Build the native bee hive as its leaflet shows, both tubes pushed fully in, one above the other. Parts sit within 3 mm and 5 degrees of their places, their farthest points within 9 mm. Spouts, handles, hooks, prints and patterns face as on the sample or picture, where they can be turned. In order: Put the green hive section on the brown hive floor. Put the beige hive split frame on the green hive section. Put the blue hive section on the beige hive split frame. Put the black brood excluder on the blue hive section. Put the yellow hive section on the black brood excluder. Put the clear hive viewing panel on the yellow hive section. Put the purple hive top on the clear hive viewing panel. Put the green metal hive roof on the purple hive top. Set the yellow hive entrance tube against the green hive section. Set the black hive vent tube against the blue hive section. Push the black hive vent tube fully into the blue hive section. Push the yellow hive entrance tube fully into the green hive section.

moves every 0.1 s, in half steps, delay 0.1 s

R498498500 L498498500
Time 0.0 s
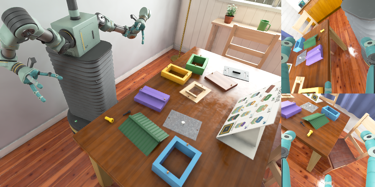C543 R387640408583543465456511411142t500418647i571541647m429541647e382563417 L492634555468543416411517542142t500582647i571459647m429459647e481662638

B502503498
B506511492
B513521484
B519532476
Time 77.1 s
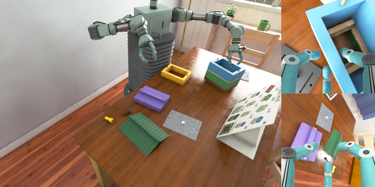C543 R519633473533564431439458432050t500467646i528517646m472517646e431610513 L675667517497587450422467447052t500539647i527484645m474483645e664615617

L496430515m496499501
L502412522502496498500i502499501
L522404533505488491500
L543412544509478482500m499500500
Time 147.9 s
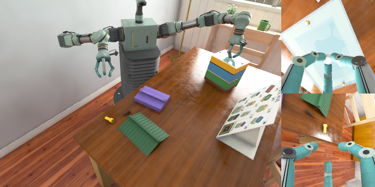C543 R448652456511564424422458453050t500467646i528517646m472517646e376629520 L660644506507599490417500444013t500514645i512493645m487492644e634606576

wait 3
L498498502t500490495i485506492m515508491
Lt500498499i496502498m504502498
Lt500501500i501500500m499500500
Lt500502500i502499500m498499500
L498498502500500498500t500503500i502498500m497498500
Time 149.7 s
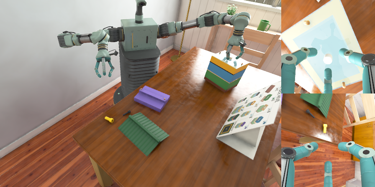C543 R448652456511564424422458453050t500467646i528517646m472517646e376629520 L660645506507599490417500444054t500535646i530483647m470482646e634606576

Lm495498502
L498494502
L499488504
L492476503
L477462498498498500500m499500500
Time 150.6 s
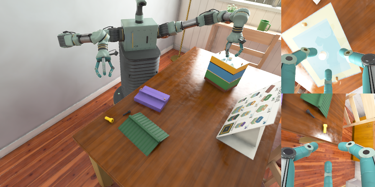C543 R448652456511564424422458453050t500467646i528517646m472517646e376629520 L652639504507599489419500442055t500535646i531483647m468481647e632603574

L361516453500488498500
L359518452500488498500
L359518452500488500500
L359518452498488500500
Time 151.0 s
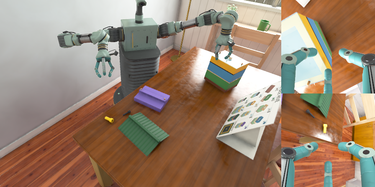C543 R448652456511564424422458453050t500467646i528517646m472517646e376629520 L631641496509599490422501437055t500535646i531483647m469482646e629602568

L359520452498488500500
L359524452498488500500
L359526452498488500500
L361528451498488500500e447512411
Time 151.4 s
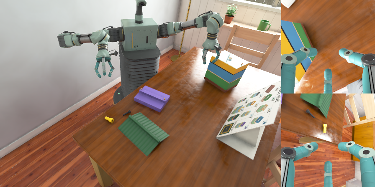C543 R448652456511564424422458453050t500467646i528517646m472517646e376629520 L608645487510599490427501432055t500535646i531483647m469482646e624602557

L361532451498488500500e443518408
L361536453498488500500
L363538453498488500500
L363542453498488500500
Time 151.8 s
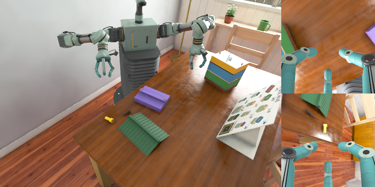C543 R448652456511564424422458453050t500467646i528517646m472517646e376629520 L586651479512599490431501427055t500535646i531483647m469482646e614604543

L365544453498488500500
L367548453498488500500
L367548454498488500500
L367550454498488500500
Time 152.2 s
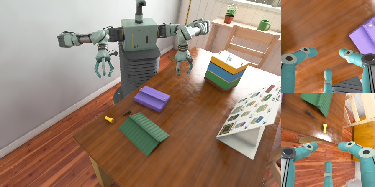C543 R448652456511564424422458453050t500467646i528517646m472517646e376629520 L565658471512599491437501423055t500535646i531483647m469482646e600608529

L367550454498488500500
L367552454498488500500
L369552456498488498500
L374558457498488498500
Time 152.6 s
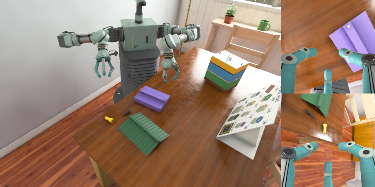C543 R448652456511564424422459453050t500467646i528517646m472517646e376629520 L543666463513599491442500419055t500535646i531483647m469482646e582613518

L386562460498488498500
L414566469
L444560479498494500500
L472542490
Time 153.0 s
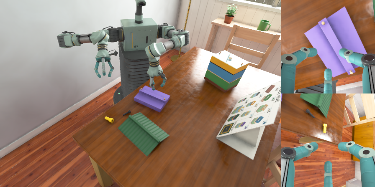C543 R448652456511564424422459453050t500467646i528517646m472517646e376628520 L526676457515598491447501415055t500535646i531483647m469482646e566620512

hold
hold
hold
hold
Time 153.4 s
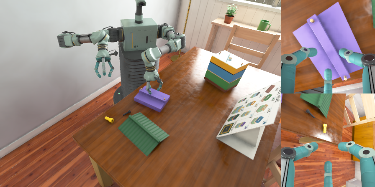C543 R448652456511564424422458453050t500467646i528517646m472517646e376628520 L523681456515598491448500415055t500535646i531483647m469482646e565622511

hold
hold
L504498501
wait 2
L505496503
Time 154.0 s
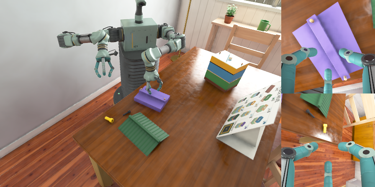C543 R448652456511564424422459453050t500467646i528517646m472517646e376628520 L524681456515598491448500415055t500535646i531483647m469482646e565622511

L503496504
hold
hold
L503512504e499520496
L505526503
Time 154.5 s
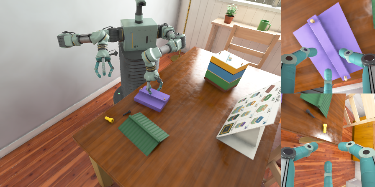C543 R448652456511564424422459453050t500467646i528517646m472517646e376628520 L524681456515598491448500415055t500535646i531483647m469482646e565622511

L507538503
L506540501500500502500
L506536501
L504530501
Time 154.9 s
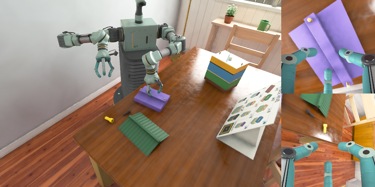C543 R448652456511564424422459453050t500467646i528517646m472517646e376629520 L525687456514599491448500415055t500535646i531483647m469482646e566627511

L502520502
hold
hold
hold
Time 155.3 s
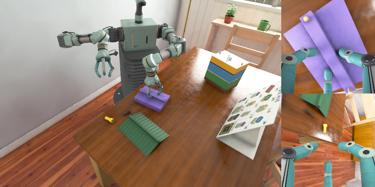C543 R448652456511564424422459453050t500467646i528517646m472517646e376629520 L525690456514599491448500415054t500535646i531483647m469482646e567629511

Lt500492500i492504500m507504500
Lt500489500i489506500m510506500
Lt500489500
L503498504t500495500m503502500
Lt500502500i499501500m503502501
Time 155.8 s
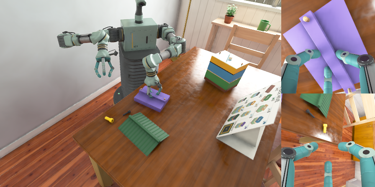C543 R448652456511564424422459453050t500467646i528517646m472517646e376629520 L525690455514599491448500415036t500526647i522487647m478487646e567629511

Lt500495498i493505497m505503498
Lt500486495i484510492m515509493
Lt500478490i476514486m522513487
Lt500478490i478515486m520513488
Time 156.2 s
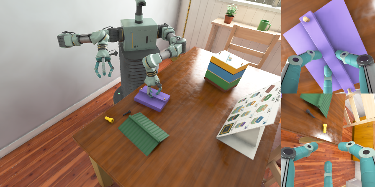C543 R448652456511564424422459453050t500467646i528517646m472517646e376629520 L525690456514599491448500415028t500525647i516488645m483488645e567629511

Lt500478490i484515489m515514491
Lt500481492i489515492m509513494
Li491515492m507513494
Lt500482493i492515494m506513495
Lt500483493i494515494m505513495
Lt500483493i495514495m504512496
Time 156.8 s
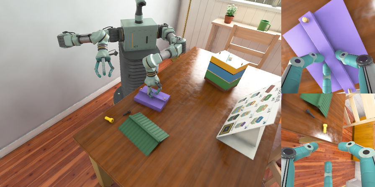C543 R448652456511564424422459453050t500467646i528517646m472517646e376629520 L525690456514599491448500415024t500525647i513489645m486489644e567629511

Lt500484494i497513496m502511497
L500494502t500485494i499512497m500510498
L500486502i500512497m499509498
L500472502t500486495i501511498m498509499
L500448502m497509499
L501422504t500486494i501510498m497508499
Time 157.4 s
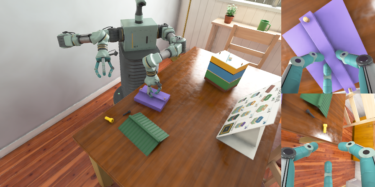C543 R448652456511565424422459453050t500467646i528517646m472517646e376629520 L525687456514599491448500415025t500527647i514490645m485490644e567627511

L501398504t500487495i502508499m497507500
L503384504m497506500
L501392504i502507499m497505500
L503412504t500488495
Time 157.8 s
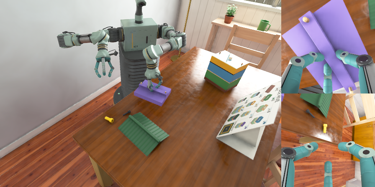C543 R448652456511564424422459453050t500467646i528517646m472517646e376628520 L525672456514599491448500415025t500527647i514490645m485490645e564616513

L501444504i503506499
Lm496504500
Lm496505500
Lt500486495i501508499m498507499
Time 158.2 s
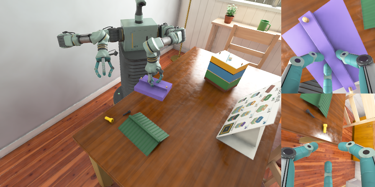C543 R448652456511564424422459453050t500467646i528517646m472517646e376629520 L525665456514599491448500415026t500527647i514490645m485490645e563612514

Lt500484493i500510498m500508498
Li500511498m500509498
L513490508i501510498m499508498
L533482515500502500500
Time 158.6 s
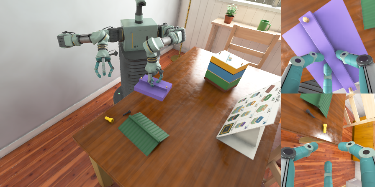C543 R448652456511564424422459453050t500467646i528517646m472517646e376629520 L525665456514599491448500415025t500527647i514490645m485490644e563612514

L565472526500506500500
L593462538498508500500
L617454546498512502500e615478536
L628450550498512502500t500483493i500511498m499509499
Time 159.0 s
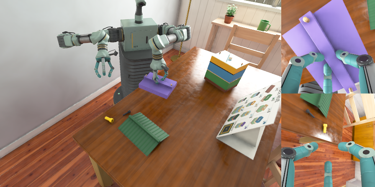C543 R448652456511564424422459453050t500467646i528517646m472517646e376628520 L537661460514599490444500417025t500527647i514490645m485490644e577609518

L632448552500514502500
L632446554500514502500
L632448554500514500500m499509498
L632446554500512500500t500484494i501510498m498508499
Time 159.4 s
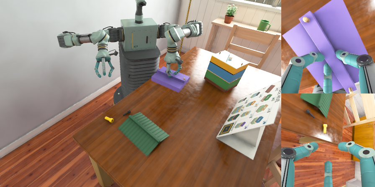C543 R448652456511564424422459453050t500467646i528517646m472517646e376629520 L558653468512599489438499421025t500527647i513490645m485490645e596604528

L632448554500512500500t500485494i501509498m498507499
L632448554500512502500t500486494m497507499
L632448554500514502500i502508498
L634446553500514502500t500486495i502508499m497506499
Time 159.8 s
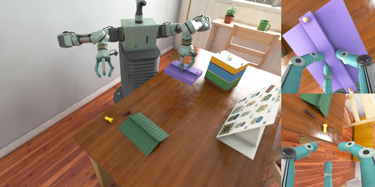C543 R448652456511564424422459453050t500467646i528517646m472517646e375629520 L579645476511599488433498426025t500527647i513490645m485490645e610601541

L634446553500514502500m498507499
L632446552500512500500t500484494i501510498m500508498
L632448552500512500500t500484493
L632450552500514500500m499508499
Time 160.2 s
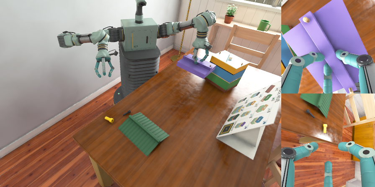C543 R448652456511564424422458453050t500467646i528517646m472517646e375629520 L600638484509599488428498431025t500527647i514490645m485490644e619598555

L634452553500514502500t500484494m498508499
L634456553500514502500
L634460553500514500500
L634464553500514500500
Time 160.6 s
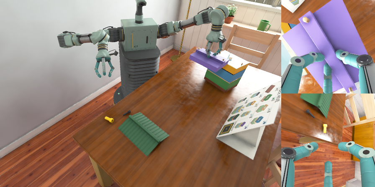C543 R448652456511564424422458453050t500467646i528517646m472517646e376629520 L621631492507599487423497437025t500527647i514490645m485490644e625596566

L636470555500514500500
L636476555500512500500
L636484555500512500500t500485494i502509498m498507499
L634492555500512500500t500486494
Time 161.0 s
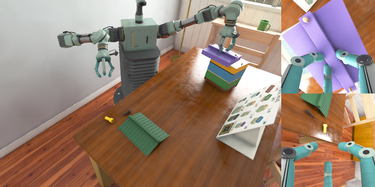C543 R448652456511564424422458453050t500467646i528517646m472517646e376629520 L643628500505599487418497442025t500527647i514490645m485490644e627596572

L623502549500512500500i502508499
L600512541500510500500t500485494i501509499
L568514530t500484493i501510498m499508498
L537510518m499509498
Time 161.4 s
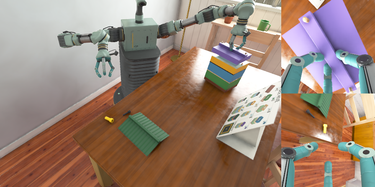C543 R448652456511564424422458453050t500467646i528517646m472517646e376629520 L661630506504599487415496447025t500527647i514490645m485490644e629597573

L513502508500502498500
hold
hold
L496494503t500483493i500511498m500509498
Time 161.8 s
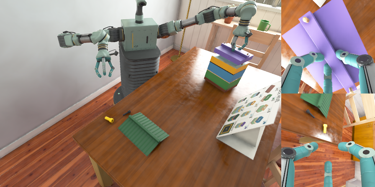C543 R448652456511564424422458453050t500467646i528517646m472517646e376629520 L663630507504599486415497448025t500527647i514490645m485490644e629598573

Lt500482493
hold
L494494503t500483493m499509498
L492494503i501510498m499508499
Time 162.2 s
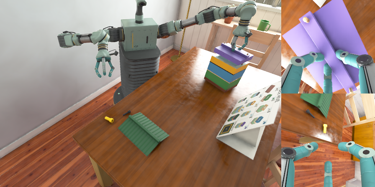C543 R448652456511564424422458453050t500467646i528517646m472517646e376629520 L663630507505599487415497448025t500527647i513490645m485490644e629598573

Lt500484494
Lm498508499
Lt500485494
Li501509498m498507499
Li502508498
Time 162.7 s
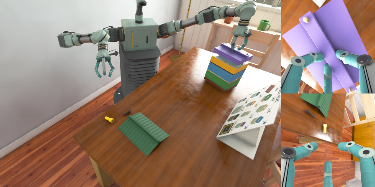C543 R448652456511564424422458453050t500467646i528517646m472517646e376629520 L662630507505599486415497448025t500527647i513490645m485490645e629598574

Lt500486494
L496498503i502508499
L496502503498500500500t500485494i501509499
L498506502t500483493i500511498m500509498
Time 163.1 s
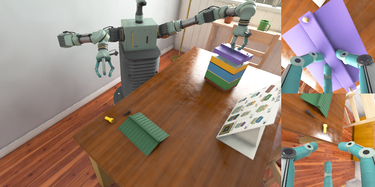C543 R448652456511564424422458453050t500467646i528517646m472517646e376629520 L662631507505599486415497448025t500527647i514490645m485490645e630598574

L498508502
L498510500498500498500m499509498
L496510501t500484494i501510498
L496510503m498508499
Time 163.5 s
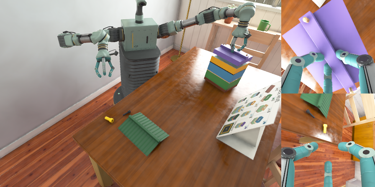C543 R448652456511564424422458453050t500467646i528517646m472517646e376629520 L662633507505599485415497448025t500527647i513490645m485491644e631600575

L496510503
L498510502
L498510502t500485494i502509498m498507499
L498510502
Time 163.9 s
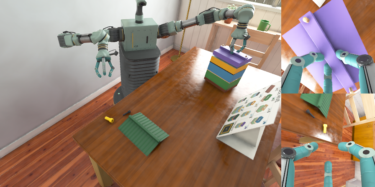C543 R448652456511564424422458453050t500467646i528517646m472517646e376629520 L662636507505599485415497448025t500527647i514490645m485490645e632601576

Li502508499
hold
Li501510498m499508498
L496496503
hold
Lt500484493
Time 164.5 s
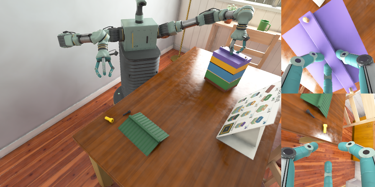C543 R448652456511564424422458453050t500467646i528517646m472517646e376629520 L662637507505599485415496448025t500527647i513490645m485490644e633602577

Li499508498m500506499
Lt500492497i500504499m500504499
Lt500501500i501500500m499500500
Lt500502500i502500500m498500500
Lt500503500i503499500m497499500
Lt500503500i504499500m496499500
Lt500508500i513494501m489495501
L498498502t500506500i517493502m486494502
